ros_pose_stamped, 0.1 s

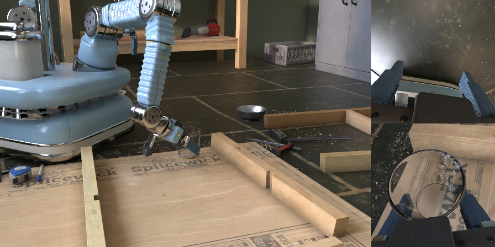R -8 -568 61, 72 -25 -64, -33 -94 -1, 75. L 451 -9 305, 0 0 -100, 0 -100 0, 94. Camera -1192 -1176 523, 85 44 -28, 46 -89 -1
right_pose: {position: {x: -0.0081, y: -0.5679, z: 0.0614}, orientation: {x: 0.893, y: -0.155, z: 0.418, w: 0.067}}
right_gripper: {position: 0.0745}
left_pose: {position: {x: 0.4510, y: -0.0088, z: 0.3054}, orientation: {x: -1.000, y: 0.000, z: 0.001, w: 0.001}}
left_gripper: {position: 0.0940}

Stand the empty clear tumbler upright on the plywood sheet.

right_pose: {position: {x: -0.0075, y: -0.5678, z: 0.0490}, orientation: {x: 0.893, y: -0.157, z: 0.416, w: 0.069}}
right_gripper: {position: 0.0648}
left_pose: {position: {x: 0.4510, y: -0.0087, z: 0.3053}, orientation: {x: -1.000, y: 0.000, z: 0.001, w: 0.000}}
